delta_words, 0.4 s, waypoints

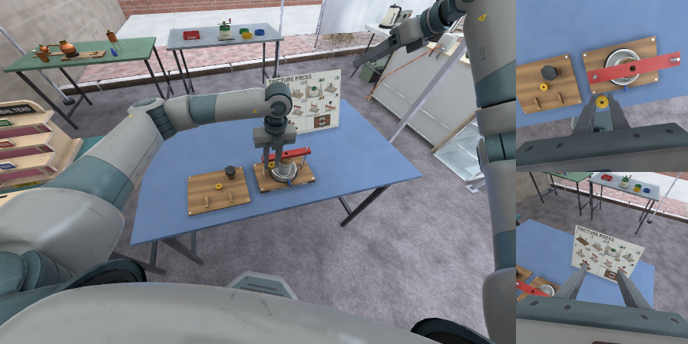R 368 237 661, -35 71 61, 87 0 50, 71. L 49 501 416, -1 100 -1, 98 1 18, 28. Base. Camera 662, 0 80 61, 100 0 0

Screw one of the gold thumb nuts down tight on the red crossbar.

R right 0 L right 94 up 34 away 57 ccw 33 close 6 B500500500
